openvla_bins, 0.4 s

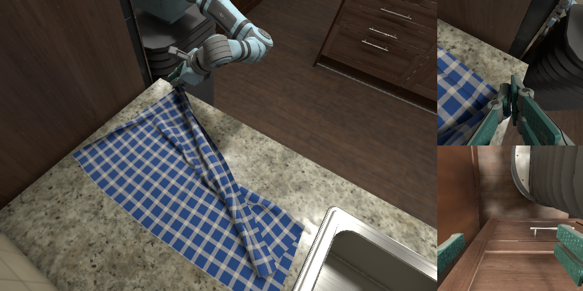R -574 -397 1264, -3 53 85, 82 49 -28, 120. L -139 -208 776, -59 10 80, 22 -94 28, 2. Camera 1527, 3 -53 -85

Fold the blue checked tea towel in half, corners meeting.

128 128 128 128 128 128 255 114 119 157 100 160 131 11
